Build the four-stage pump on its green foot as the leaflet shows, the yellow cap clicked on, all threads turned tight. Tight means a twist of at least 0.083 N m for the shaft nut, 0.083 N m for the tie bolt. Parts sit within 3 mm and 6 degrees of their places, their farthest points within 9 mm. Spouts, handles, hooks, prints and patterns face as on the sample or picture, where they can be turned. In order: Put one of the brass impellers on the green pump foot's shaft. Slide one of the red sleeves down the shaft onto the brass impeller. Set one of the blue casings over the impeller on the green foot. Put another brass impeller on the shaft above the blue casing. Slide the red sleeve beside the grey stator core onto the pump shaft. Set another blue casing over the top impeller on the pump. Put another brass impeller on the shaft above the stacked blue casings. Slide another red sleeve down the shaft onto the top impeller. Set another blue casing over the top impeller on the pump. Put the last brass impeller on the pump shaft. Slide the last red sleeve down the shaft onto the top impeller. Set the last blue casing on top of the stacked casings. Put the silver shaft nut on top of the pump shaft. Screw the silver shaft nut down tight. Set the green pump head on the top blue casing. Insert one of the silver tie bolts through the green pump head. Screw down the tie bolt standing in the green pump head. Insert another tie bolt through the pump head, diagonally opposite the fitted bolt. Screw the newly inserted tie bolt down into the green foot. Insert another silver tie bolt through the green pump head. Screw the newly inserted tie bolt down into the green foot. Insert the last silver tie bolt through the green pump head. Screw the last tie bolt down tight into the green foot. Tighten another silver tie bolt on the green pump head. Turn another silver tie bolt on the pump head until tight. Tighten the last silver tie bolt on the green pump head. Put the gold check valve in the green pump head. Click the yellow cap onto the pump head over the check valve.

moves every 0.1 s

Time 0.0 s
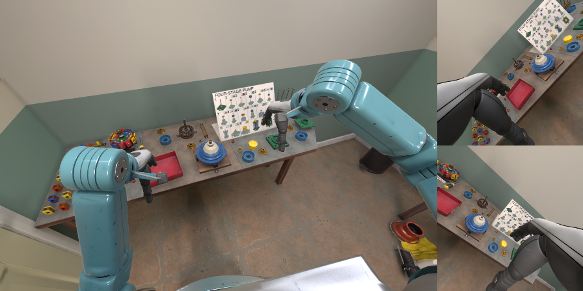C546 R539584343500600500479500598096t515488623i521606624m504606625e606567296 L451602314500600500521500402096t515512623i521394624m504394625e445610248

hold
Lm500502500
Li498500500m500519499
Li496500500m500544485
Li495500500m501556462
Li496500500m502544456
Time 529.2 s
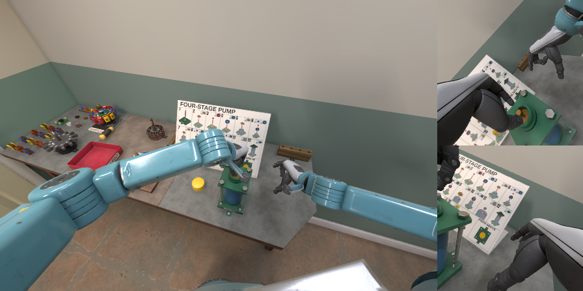C546 R553636339469593521514483597062t515495624i515599625m506543574e622576263 L514614334503600503447504415013t515474625i515434625m506457573e432574285

L500476500e498486506
L500478500
L500484500
hold
L500498500
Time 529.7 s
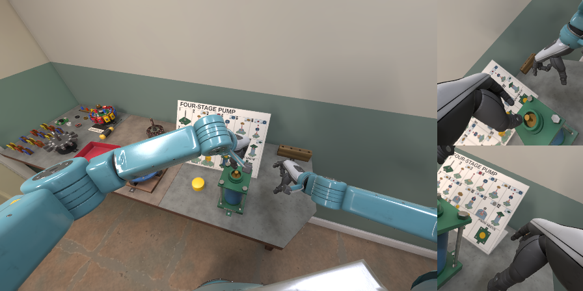C546 R553636339469593521514483597062t515495624i515599625m506543574e622576263 L514606334503600503447504415012t515473624i515434625m506457574e431569287

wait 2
Lt500501500i500498500m500500501
Lt500509502i500488502m500499510
Lt500523502i504474502m499485535
Lt500533500i507466500m498463548
Lt500532497i505474498m500442540
Li506484496m501454519
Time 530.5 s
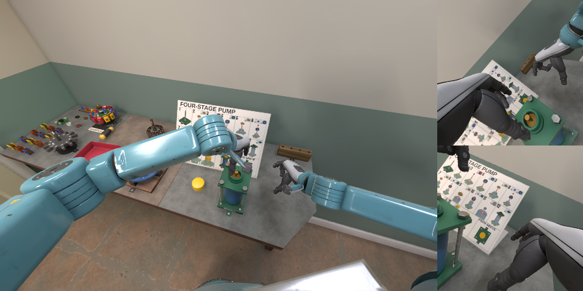C546 R553636339469593521514483597062t515495624i515599625m506543574e622576263 L514606334503600503447504415074t515502626i521401626m504426622e431569287

Lm502472502
Lm501487499
hold
hold
hold
hold
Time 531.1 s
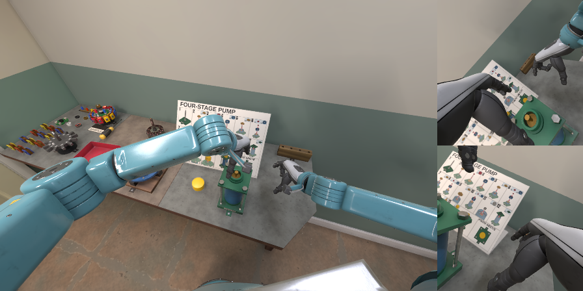C546 R553636339469593521514483597062t515495624i515599625m506543574e622576263 L514606334503600503447504415096t515512623i524398626m506394625e431569287

hold
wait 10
L494500508t500492501i500501499m500505500
L487500517t500491501i500507499m500510500
L479502526t500491501i500508499m500513500
L474506531499500500500t500494500m500506500
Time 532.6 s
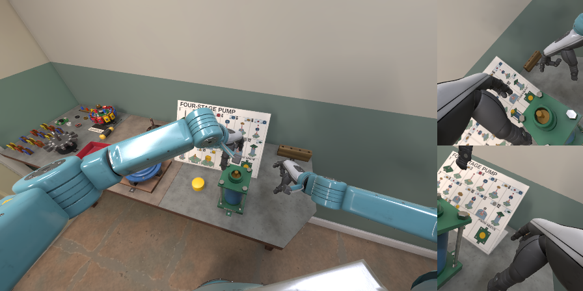C546 R553636339469593521514482597062t515495624i515599625m506543574e622576263 L508606342503600502447504415082t515503624i523407626m506405625e429568287

L468516531499500501500t500494500i500501499m500505500
L465527527i500501500
L465537519500500501500t500491501i500505501m500506500
L467543512t500499500i500501500m500501500
L469547506500500501500e487515489
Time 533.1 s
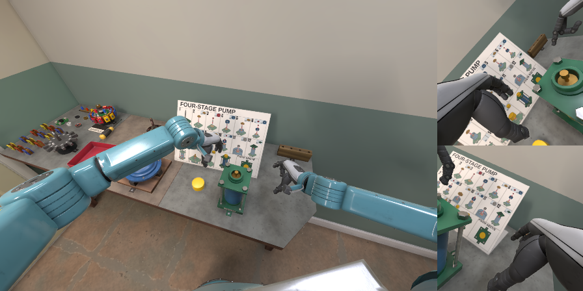C546 R553636339469593521514483597062t515495624i515599625m506543574e622576263 L490623352502600501447502415071t515496625i524410625m506409625e423572284

L472548502
L475545499499500501500
L477543498
L480537498
L483533497
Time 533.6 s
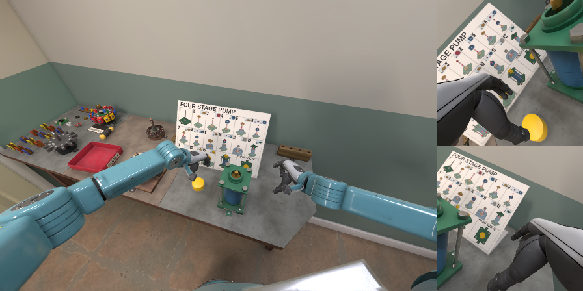C546 R553636339469593521514483597062t515495624i515599625m506543574e622576263 L478646352501600500447500415075t515498624i524408625m506408625e419580278

L486527498
L489521499
L494512500
hold
hold
hold
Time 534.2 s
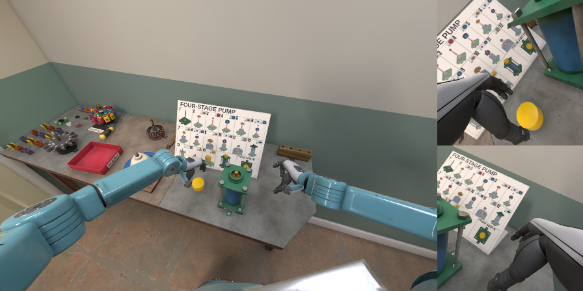C546 R553636339469593521514483597062t515495624i515599625m506543574e622576263 L474653351501600500447501415075t515498624i524408625m506408625e419584276

L501506499500500501500
L502512499
L502517498
L502517498
L502515498
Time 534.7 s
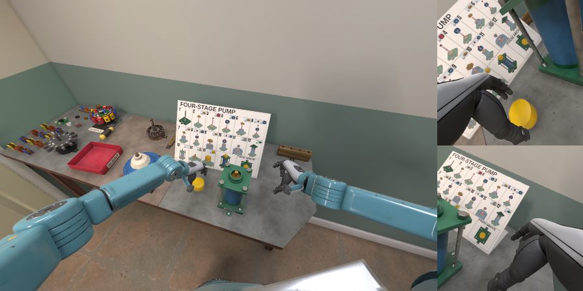C546 R553636339469593521514483597062t515495624i515599625m506543574e622576263 L475659350500600500447500415075t515498624i524408625m506408625e422586275

L501513499
L501511499
L501508500
hold
L500501500
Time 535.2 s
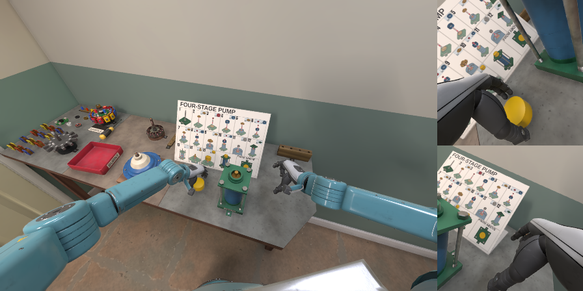C546 R553636339469593521514482597062t515495624i515599625m506543574e622576263 L476664350500600500447500415075t515498624i524408625m506408625e425588275

hold
Lt500494500i500506500m500505500
hold
Lt500494500i500506500m500505500
Lt500495500i500506500m500505500
Lt500495500i500506500m500505500
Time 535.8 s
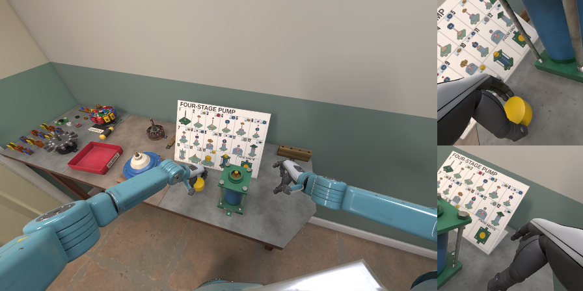C546 R553636339469593521514483597062t515495624i515599625m506543574e622576263 L476664350500600500447500415060t515491624i524416625m506415625e425588275

Lt500495500i500506500m500505500
Lt500496500i500505500m500505500
Lt500496500i500505500m500505500
Lt500501500i500501500m500505500
Li500499500m501505500
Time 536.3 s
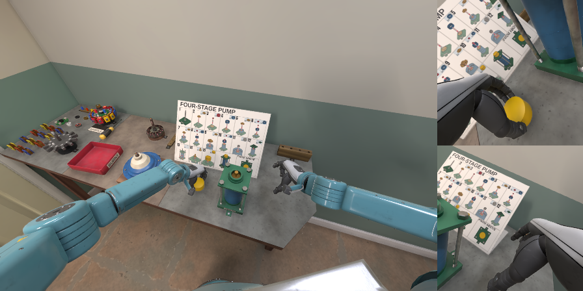C546 R553636339469593521514483597062t515495624i515599625m506543574e622576263 L476664350500600500447500415052t515488624i524422625m506421625e425588275

Lt500494500i500503500m500502500
Lt501476497i499511499m500508498
Lt503462491i499518497m499514496
Lt504459488i498520496m500518494
Lt504459487i498522495m500520493
Lm500521493
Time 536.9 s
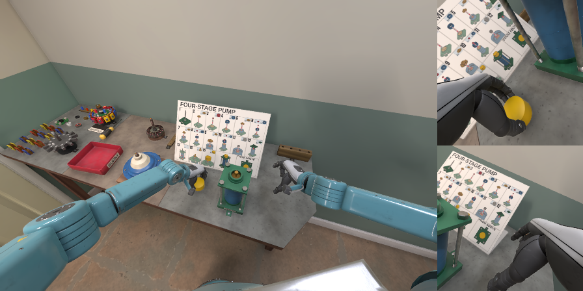C546 R553636339469593521514483597062t515495624i515599625m506543574e622576263 L476664350500600500447500415047t515484624i524423625m506422625e425588275

hold
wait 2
L500491500
L501480500e487492503
L504468499e483488504
L509460496e483487504
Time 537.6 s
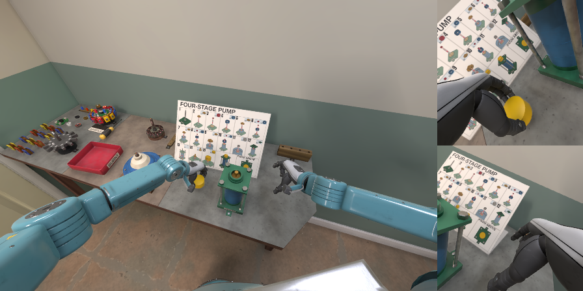C546 R553636339469593521514483597062t515495624i515599625m506543574e622576263 L476656350500600500447500415047t515484624i525423625m506422625e421585276

L513453494
L516450493
L518448493
L518447493
L519448492
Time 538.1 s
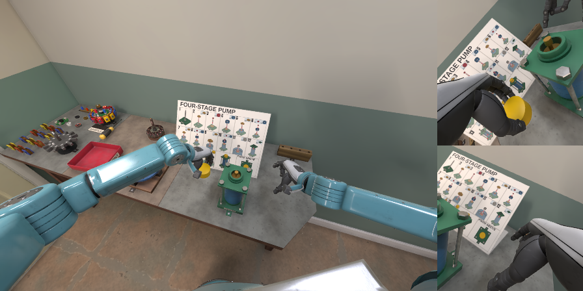C546 R553636339469593521514483597062t515495624i515599625m506543574e622576263 L484630346500600501447500415047t515484624i525423625m506422625e416577279

L521449491e503478513
L523451490
L526454489
L533463486
L537475484
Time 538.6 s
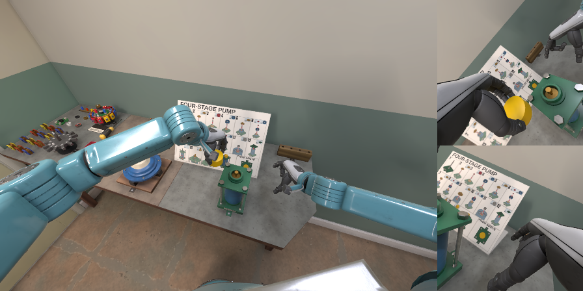C546 R553636339469593521514482597062t515495624i515599625m506543574e622576263 L498606341500600500447500415047t515484624i525423625m506422625e421567286

L537491485
L533504486
L526513489
L519515492
L512515495
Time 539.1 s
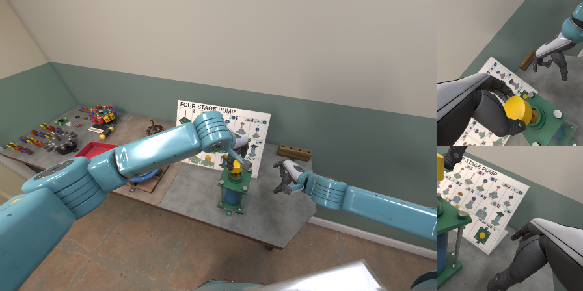C546 R553636339469593521514483597062t515495624i515599625m506543574e622576263 L513607335500600500447500415047t515484624i525423625m506422625e433569287

L505513498
L501508500
L500503500
hold
hold
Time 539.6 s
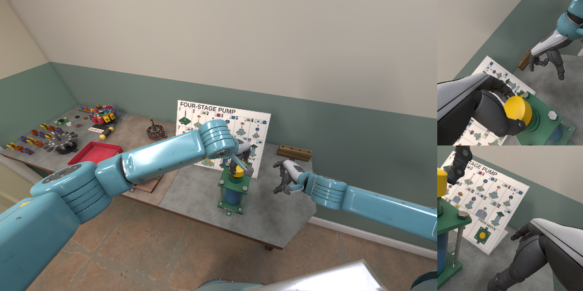C546 R553636339469593521514482597062t515495624i515599625m506543574e622576263 L515611334500600500447500415047t515484624i525423625m506422625e434571287

L499504499
L499509499499500500500e498501499
L499510499
L499508499
L500507499500500499500
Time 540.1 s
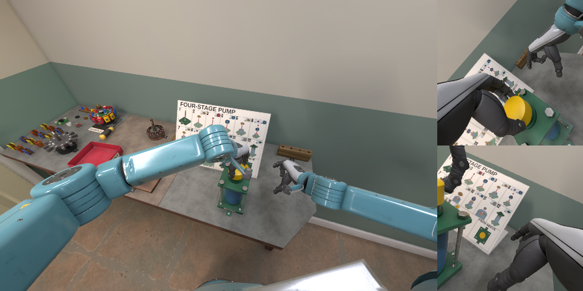C546 R553636339469593521514483597062t515495624i515599625m506543574e622576263 L514615333500600499447499415047t515484624i525423625m506422625e433572286

L500507500
L500507500
L500506500
L500506500
L500506500
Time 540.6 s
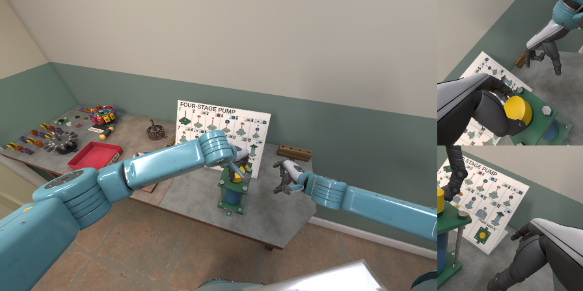C546 R553636339469593521514483597062t515495624i515599625m506543574e622576263 L514618333501600499447500415047t515484624i525423625m506422625e433574285

L500506500t505460487i497523495
L500507500
L500509500
L500511499
Lm500519495
Lt504459486i497521495
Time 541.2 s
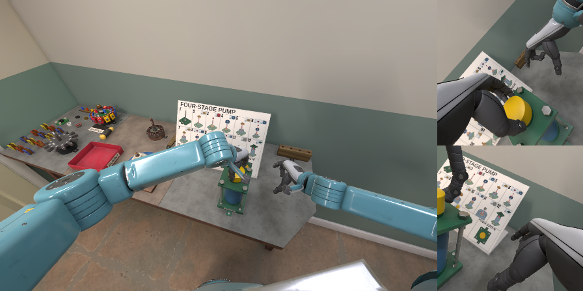C546 R553636339469593521514482597062t515495624i515599625m506543574e622576263 L515619334501600500447501415047t515485624i524424625m506423625e434574285

hold
hold
L499514499
L499518498498500501500
L499521498
L499523498498500502500
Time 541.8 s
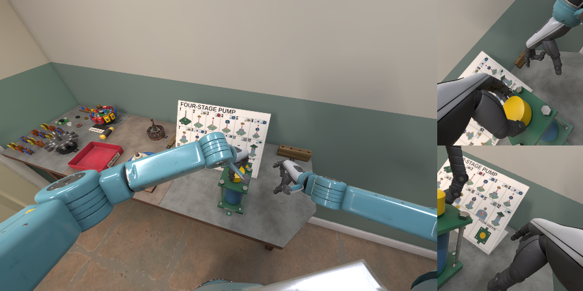C546 R553636339469593521514482597062t515495624i515599625m506543574e622576263 L515620334502600500447501415047t514486624i524424625m506424624e434575285

hold
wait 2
L498519497
L498516497t503467493i499515497m500514497
L498515497t501489499i500505499m500505499
L498513497t500501500i500499500m500500501
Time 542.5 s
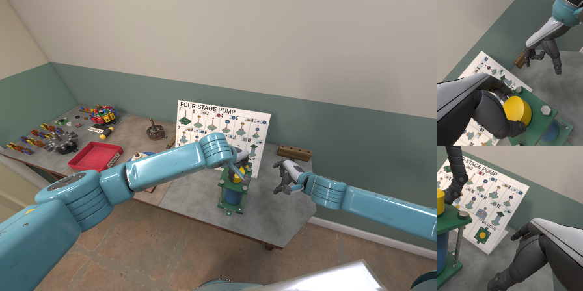C546 R553636339469593521514482597062t515495624i515599625m506543574e622576263 L515620334501600500447501415047t514487624i524425625m506424624e434575285

Lt500501500m500499500
Lt500502500i499499500m500499500
Lt500503500i499499500
L499501499t500506500i499496500m500496500
L499495499t501509500i499489500m500489500
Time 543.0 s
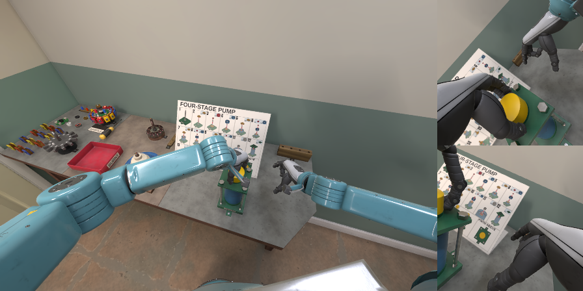C546 R553636339469593521514482597062t515495624i515599625m506543574e622576263 L514622333500600499447499415056t514490624i524420625m506419624e434576284

L499487499t501512500i499483500m501481500
L498478497t501511501i500483500m500482501
L496473493i500492500m500492501e492487506
L490472485m500500501
L485474479m500503500
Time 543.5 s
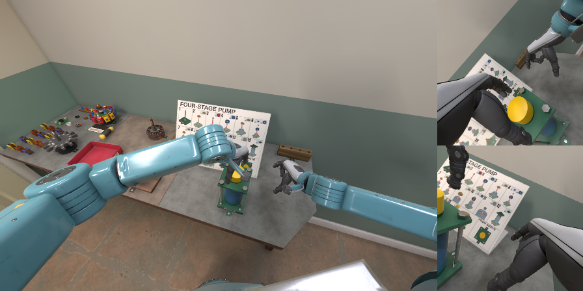C546 R553636339469593521514483597062t515495624i515599625m506543574e622576263 L512611330500600499447499415087t515504625i523402625m506401625e430571286

L484478476
L486481478
L489484482
L491488485
L494493491
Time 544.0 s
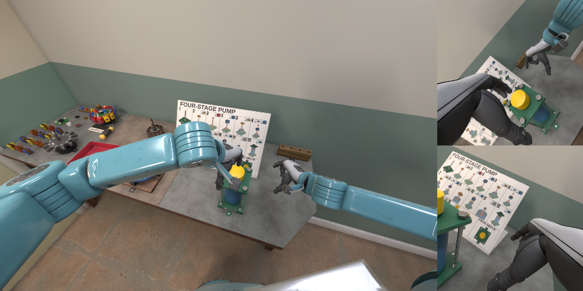C546 R553636339469593521514482597062t515495624i515599625m506543574e622576263 L505601319500600499447499415086t515504625i523403625m506403625e422569285

hold
hold
hold
hold
hold
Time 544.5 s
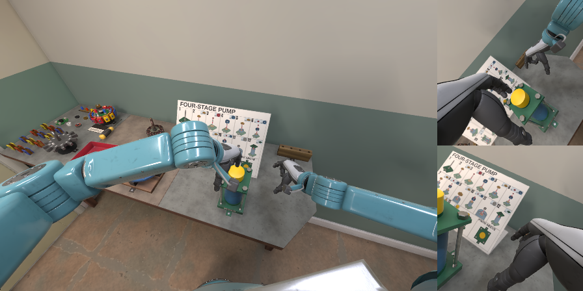C546 R553636339469593521514483597062t515495624i515599625m506543574e622576263 L505601318500600498447498415086t515504625i523403625m506403625e421569285

hold
hold
hold
hold
hold
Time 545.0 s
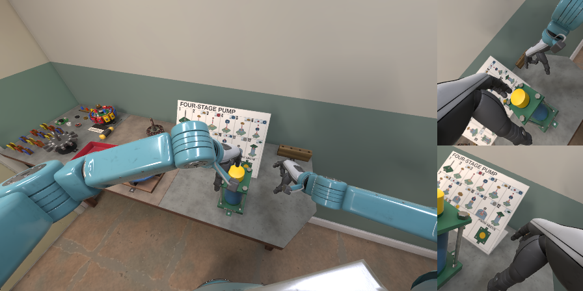C546 R553636339469593521514482597062t515495624i515599625m506543574e622576263 L505601318500600498447498415086t515504625i523403625m506403625e421569285

done
